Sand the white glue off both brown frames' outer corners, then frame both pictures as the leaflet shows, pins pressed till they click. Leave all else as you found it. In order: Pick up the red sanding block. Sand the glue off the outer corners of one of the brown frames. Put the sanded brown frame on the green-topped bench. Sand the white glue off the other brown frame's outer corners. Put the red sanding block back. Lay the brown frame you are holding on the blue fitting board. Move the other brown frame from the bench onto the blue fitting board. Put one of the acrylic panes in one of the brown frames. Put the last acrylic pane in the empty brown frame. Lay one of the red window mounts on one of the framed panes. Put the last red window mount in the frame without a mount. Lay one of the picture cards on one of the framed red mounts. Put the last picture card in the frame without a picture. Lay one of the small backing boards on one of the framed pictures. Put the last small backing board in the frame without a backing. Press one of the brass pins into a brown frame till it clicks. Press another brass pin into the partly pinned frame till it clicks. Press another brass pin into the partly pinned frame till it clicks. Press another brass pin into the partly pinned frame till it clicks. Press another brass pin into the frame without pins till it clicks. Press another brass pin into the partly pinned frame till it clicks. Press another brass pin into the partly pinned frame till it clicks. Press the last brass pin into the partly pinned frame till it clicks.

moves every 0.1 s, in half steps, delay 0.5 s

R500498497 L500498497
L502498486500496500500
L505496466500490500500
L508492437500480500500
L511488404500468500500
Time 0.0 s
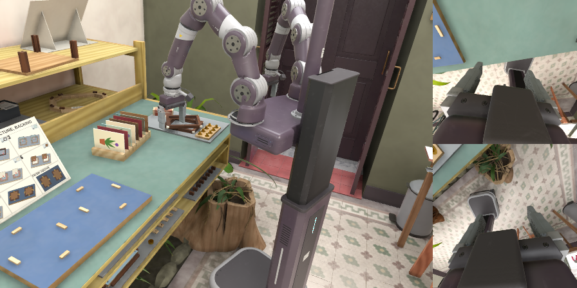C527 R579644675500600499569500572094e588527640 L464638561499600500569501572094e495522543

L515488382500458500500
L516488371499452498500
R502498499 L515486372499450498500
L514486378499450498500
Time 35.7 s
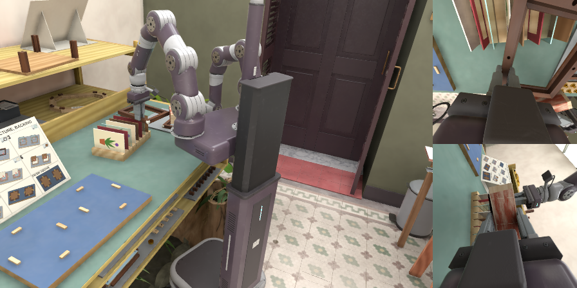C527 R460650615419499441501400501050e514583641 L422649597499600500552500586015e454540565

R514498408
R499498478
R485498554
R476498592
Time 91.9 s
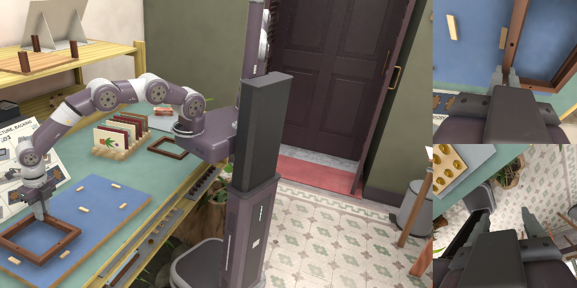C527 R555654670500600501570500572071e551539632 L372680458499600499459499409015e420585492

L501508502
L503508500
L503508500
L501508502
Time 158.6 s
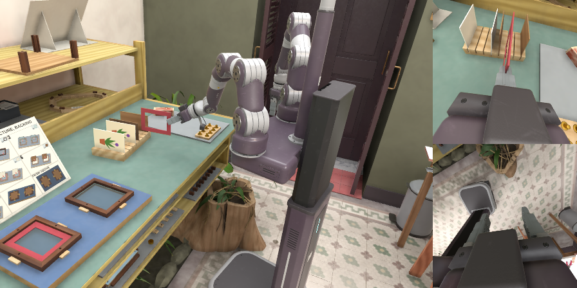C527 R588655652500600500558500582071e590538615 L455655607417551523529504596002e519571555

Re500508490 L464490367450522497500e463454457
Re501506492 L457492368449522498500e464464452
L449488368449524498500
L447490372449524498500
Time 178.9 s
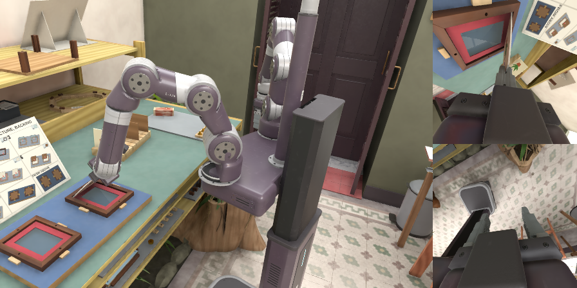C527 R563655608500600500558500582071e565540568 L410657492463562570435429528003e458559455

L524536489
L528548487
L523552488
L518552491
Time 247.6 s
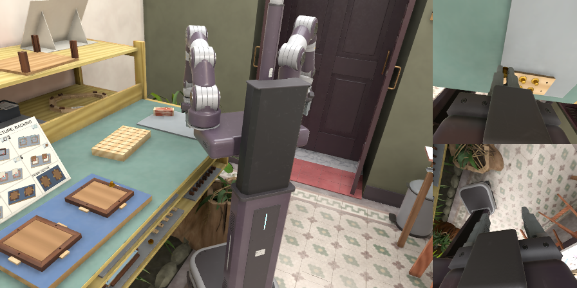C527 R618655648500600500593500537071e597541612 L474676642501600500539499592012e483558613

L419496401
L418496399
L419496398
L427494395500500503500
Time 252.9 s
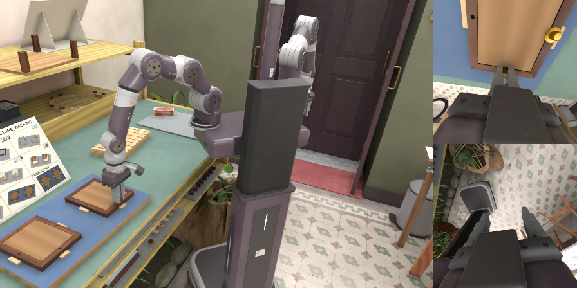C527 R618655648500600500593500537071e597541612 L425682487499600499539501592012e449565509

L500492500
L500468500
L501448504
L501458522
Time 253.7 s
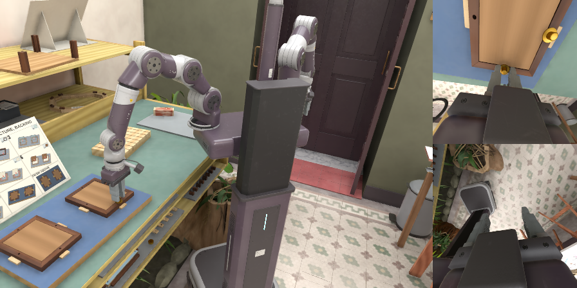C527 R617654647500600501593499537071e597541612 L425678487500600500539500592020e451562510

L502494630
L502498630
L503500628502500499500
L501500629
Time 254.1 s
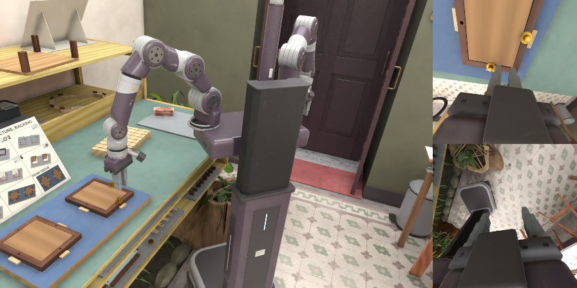C527 R618654647500600501593499537071e597541612 L425673499500600500539501592020e452556517

L501502629
L501502629
L502502630
L505502628500500500500
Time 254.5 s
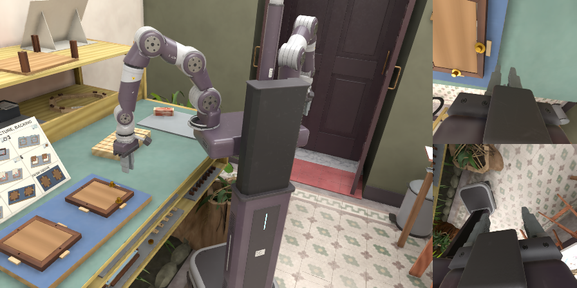C527 R618654647500600500593499537071e597541612 L425672526500600499539501592020e449551533

L510502627
L521502626
L536502623
L555500614
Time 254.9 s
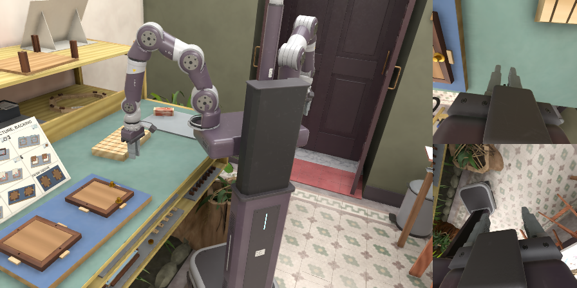C527 R618654647500600500593499537071e597541612 L425673554500600499539501592020e446550552

L569500603
L582502596
L588502592
L593502588
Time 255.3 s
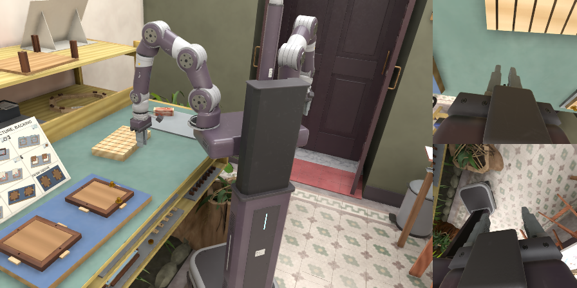C527 R618654647500600500593499537071e597541612 L428674581500600498539502592020e448551571

L597502587
L599502586502500499500
L598502584
L596502586
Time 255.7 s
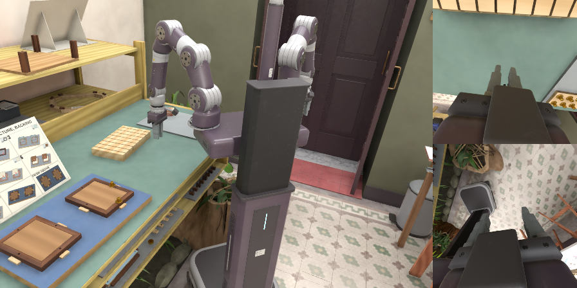C527 R618655648500600500593499537071e597541612 L444674604499600499539502592020e458551588

L596502586
L596502586
L596502586
L598502584
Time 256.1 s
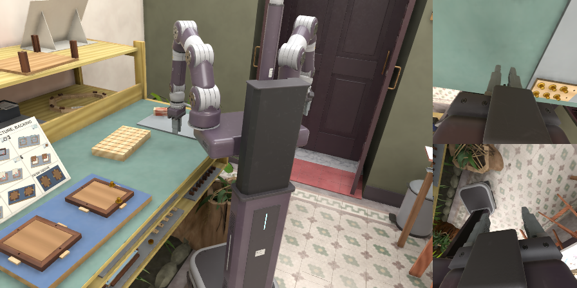C527 R618655648500600500593499537071e597541612 L464675623499600499539502592020e473552601

L594502582
L581508572
L566514558
L541516535502500499500
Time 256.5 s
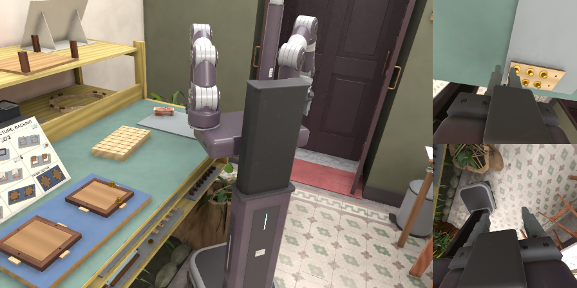C527 R618655648500600500593499537071e597541612 L485675642499600499539501592020e488555610

L519514516
L505508504
hold
hold
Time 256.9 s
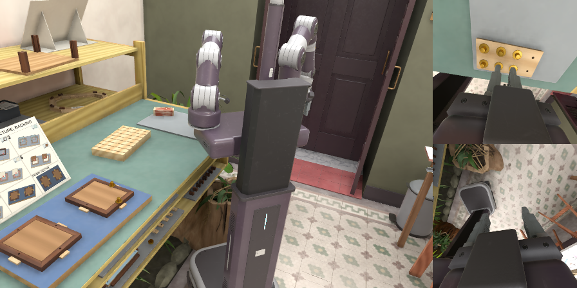C527 R618655648500600500593500537071e597541612 L504676658499600499539501592020e500562618

hold
hold
hold
L498498494
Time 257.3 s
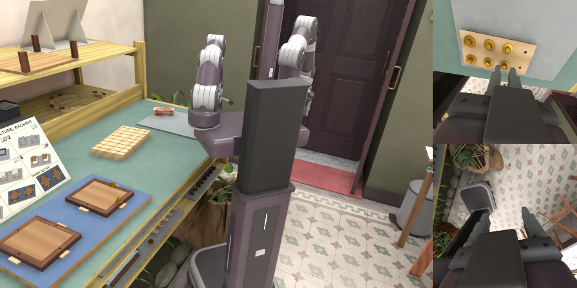C527 R618655648500600500593500537071e597541612 L508679662499600499539501592020e504567620

hold
hold
hold
L499508498
L498518497
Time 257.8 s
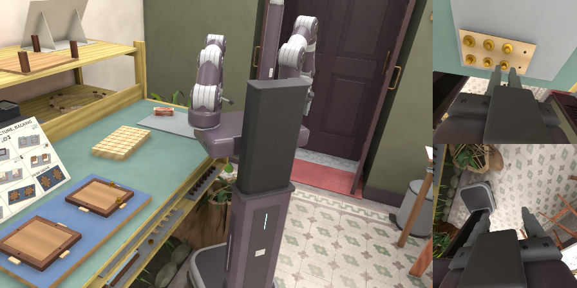C527 R618655648500600500593500537071e597541612 L508679662500600500539501592020e504567620

L498526497
L499530496
L500526497
L500518497
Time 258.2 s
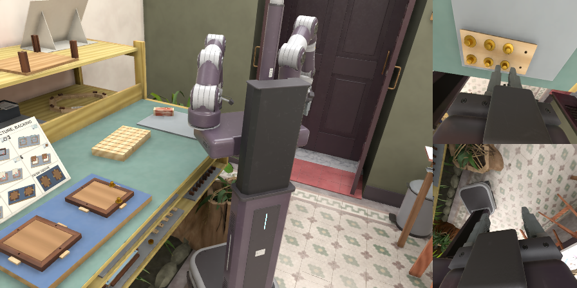C527 R618655648500600500593500537071e597541612 L508679661500600500539500592020e504567620

L499508498
hold
L498500497502500499481
hold
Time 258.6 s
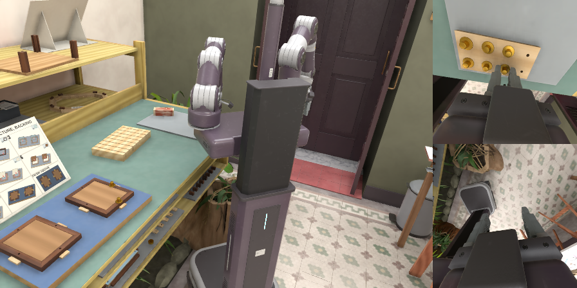C527 R618655648500600500593500537071e597541612 L508685661500600499539501592020e504571622

hold
hold
hold
hold
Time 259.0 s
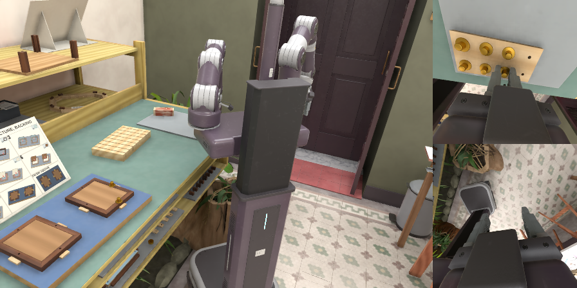C527 R618655648500600500593500537071e597541612 L508687661500600500539500592020e504573623

L498488497
L498476497
L496470495
L492470489
L475466476
L453466460
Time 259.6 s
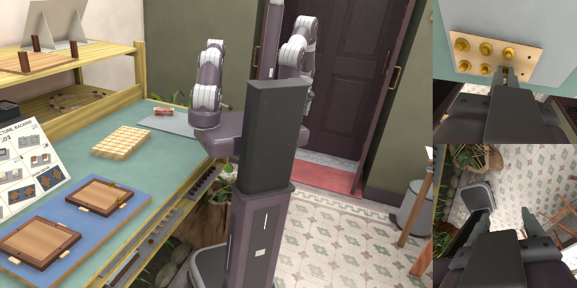C527 R618655648500600500593500537071e597541612 L508687661500600500539500592012e504572623

L429474441
L410486425
L402492416
L400494415
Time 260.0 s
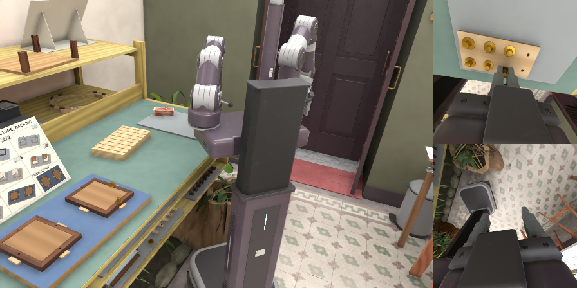C527 R618655648500600500593500537071e597541612 L507682661500600500539499592012e503568621

L400494415
L401494414
L401494414
L400496415
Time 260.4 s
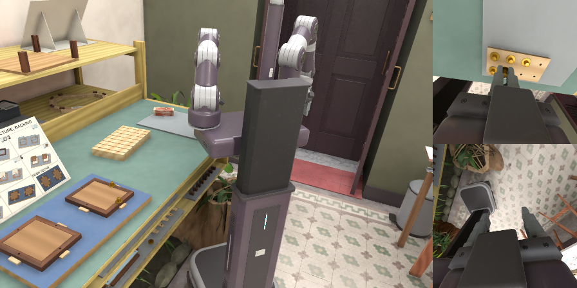C527 R618655648500600500593500537071e597541612 L493676649501600501539499592012e494559614

L402496416
L402496416
L404496412
L408494406
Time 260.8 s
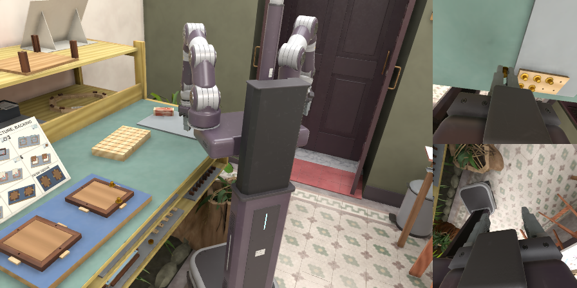C527 R618655648500600500593500537071e597541612 L472675631501600501539499592012e479554606

L418494399498500501500
L424496394
L432496391
L437496388
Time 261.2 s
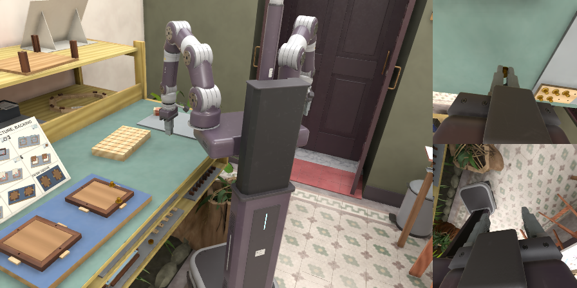C527 R618655648500600500593500537071e597541612 L451675613501600501539499592012e464552595

L438496386
L439494384498500501500
L440496382
L439496384
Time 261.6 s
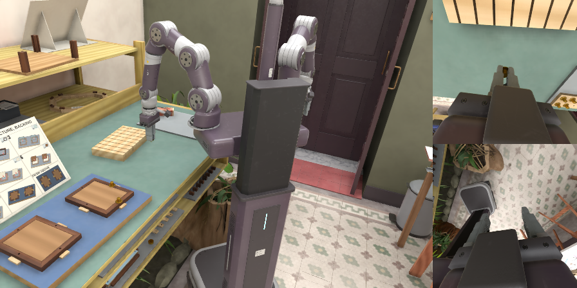C527 R618655648500600500593500537071e597541612 L432674592501600501539499592012e452552580

L438496386
L440496385498500501500
L439496384
L440496385
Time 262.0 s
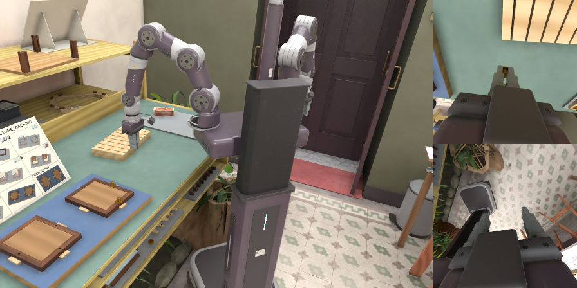C527 R618654647500600500593500537071e597541612 L419673568500600501539499592012e445552563

L439496384
L441496387
L445500396
L453504410
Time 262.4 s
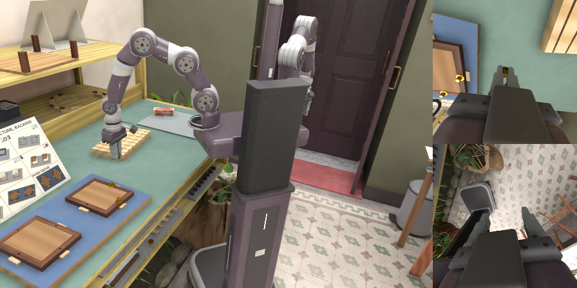C527 R618654647500600500593500537071e597541612 L406672543500600501539499592012e440555547

L468504437
L481504464
L492502486
hold
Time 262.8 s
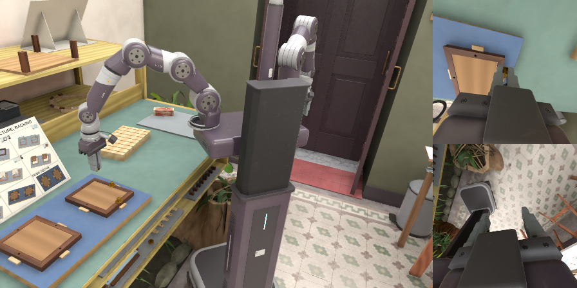C527 R618654647500600500593500537071e597541612 L393671518501600501539499592012e436563533

hold
hold
hold
hold
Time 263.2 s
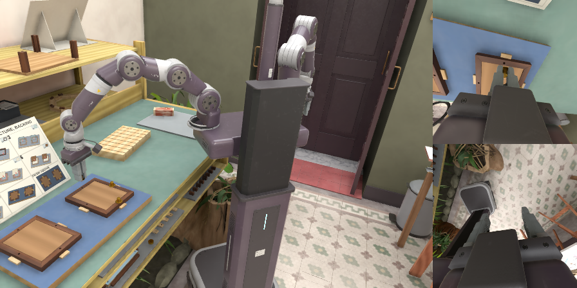C527 R617654647500600500593500537071e597541612 L386672504501600500539500592012e433570525

hold
L502498503
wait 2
L503498500
hold
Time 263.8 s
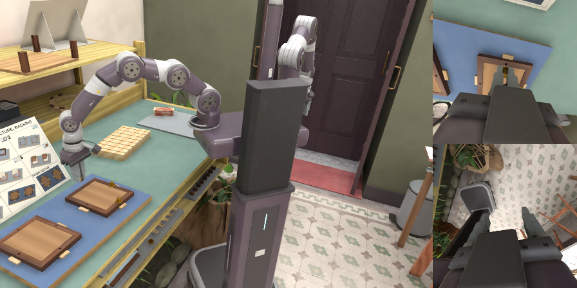C527 R617654647500600500593499537071e597541612 L385673503500600500539500592012e433571525

L502504503
L504516505501500502500
L502526503
L501524502
L501520502
L501516502
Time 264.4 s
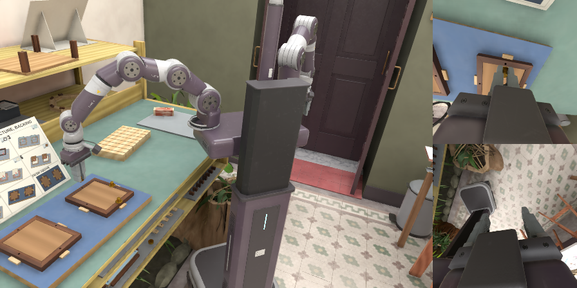C527 R617654647500600500593499537071e597541612 L385673504500600500539500592012e433571525

L501512502
hold
hold
hold
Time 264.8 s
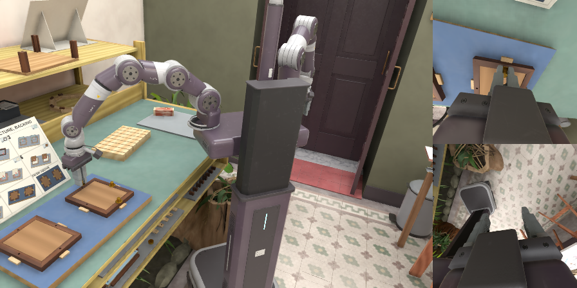C527 R617654647500600500593499537071e597541612 L386678504500600500539500592012e432574525

L503514500
L503520500
L501522502
L501526502
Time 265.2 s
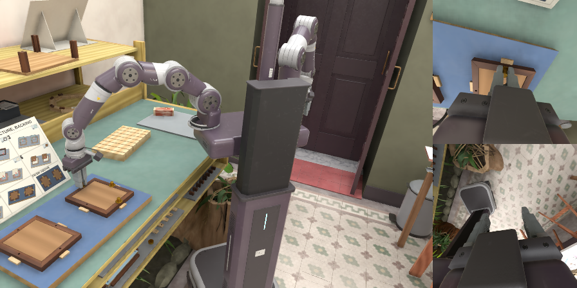C527 R618655647500600500593500537071e597541612 L385680504499600500539500592012e431575524

L501530502
L501532502
hold
hold
hold
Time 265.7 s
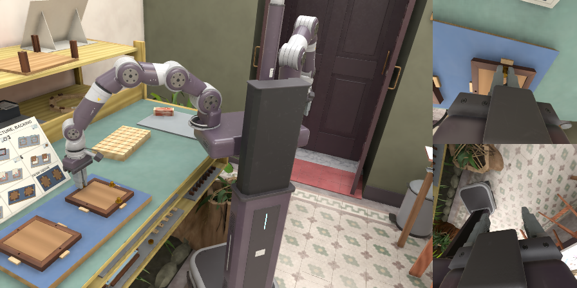C527 R618655647500600500593500537071e597541612 L386680504499600500539500592012e431576524

hold
L501530502
L501532502
L501534502
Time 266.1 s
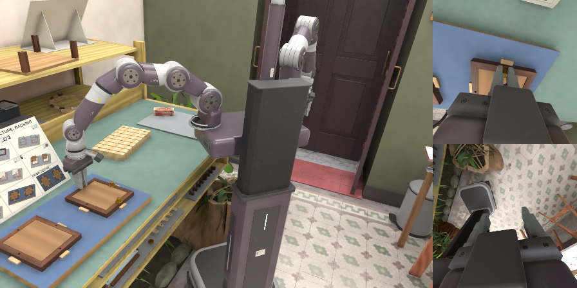C527 R618655648500600500593500537071e597541612 L386681504499600500539501592012e431577524

L501534502
hold
hold
L501516502500500497510
L501502502500500497508
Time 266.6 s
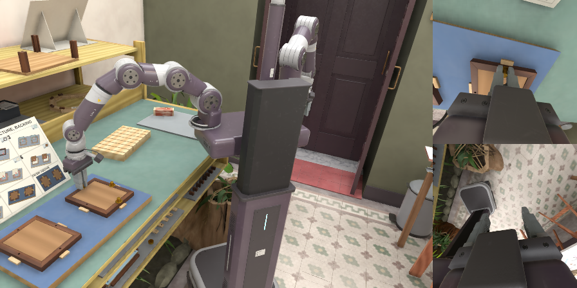C527 R618655648500600500593500537071e597541612 L386682504499600500539501592012e431577524

L500498497
L502492499
L503468500
L504446505
L512456519
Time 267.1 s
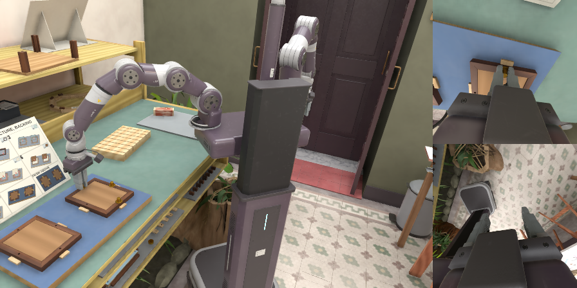C527 R618655647500600500593500537071e597541612 L386682505500600500539500592021e430577524

L521480539
L536490565
L550490590
L560492608
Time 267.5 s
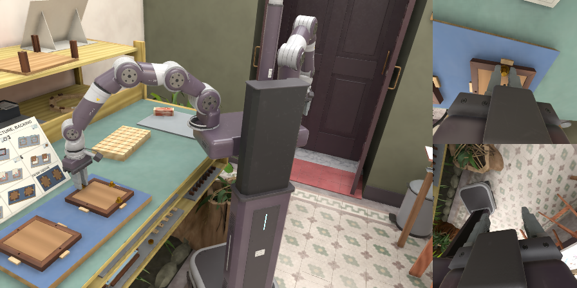C527 R617654647500600501593499537071e597541612 L386679504500600500539500592020e432575525

L565494614
L565496614
L564500617
L563500615
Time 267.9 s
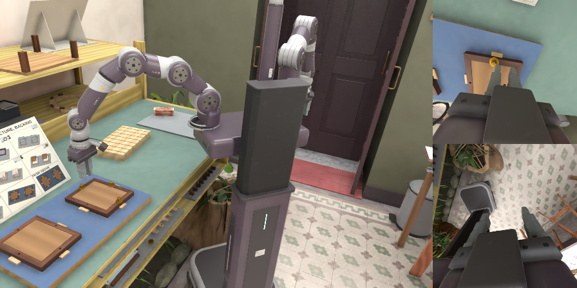C527 R617654647500600501593499537071e597541612 L390673512500600500539500592020e435566530

L563500615
L563502615
L564502617502500499500
L565500614
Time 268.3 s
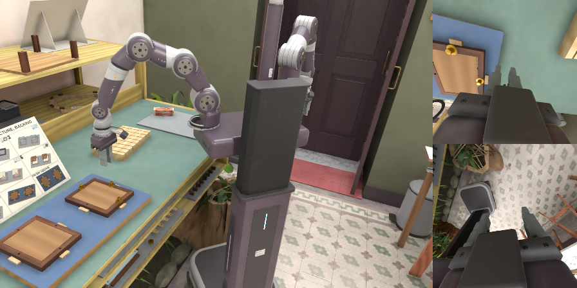C527 R618654647500600500593499537071e597541612 L403672536499600499539501592020e439557543

L563500612502500499500
L565502611
L566502613502500499500
L572502611
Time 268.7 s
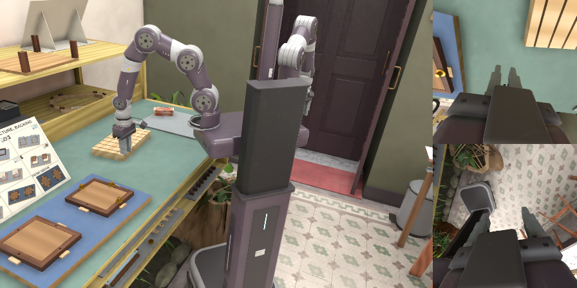C527 R618654647500600500593499537071e597541612 L416673561499600500539501592020e444553559

L579502606
L582500601
L586500598
L588502599
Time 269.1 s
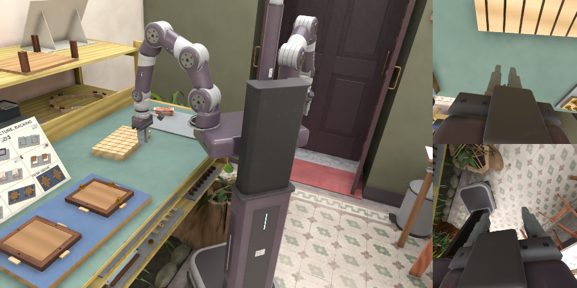C527 R618654647500600500593499537071e597541612 L430673586499600499539501592020e451551576

L590502595502500499500
L590502595
L590502595
L589502596
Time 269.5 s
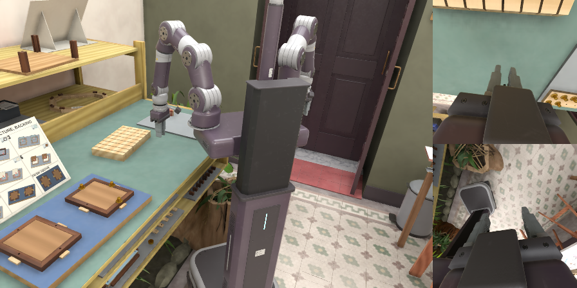C527 R618655648500600500593499537071e597541612 L446674609499600499539501592020e462552592

L589502596
L592502596
L589502593
L578508582
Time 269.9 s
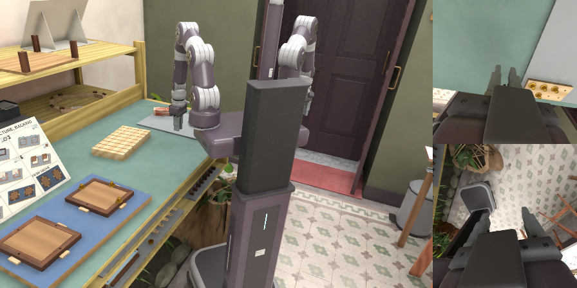C527 R618655648500600500593499537071e597541612 L465674630499600499538501592020e476554604

L560514565
L537516540
L518514517
L505508506
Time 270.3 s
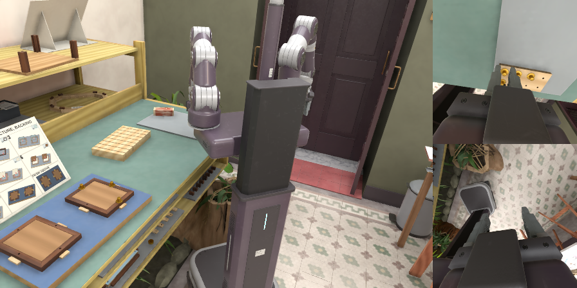C527 R618655648500600500593500537071e597541612 L484675651499600499538501592020e489559614

L501502502
hold
hold
hold
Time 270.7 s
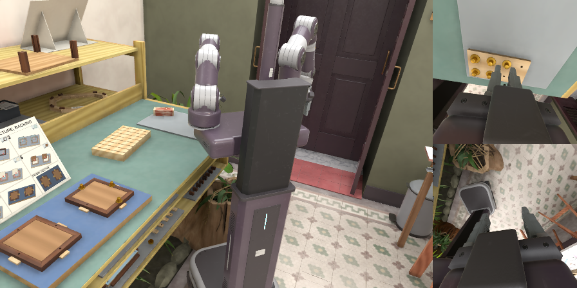C527 R618655648500600500593500537071e597541612 L498677665499600499538501592020e497567621

hold
L496498495
hold
L496498495
hold
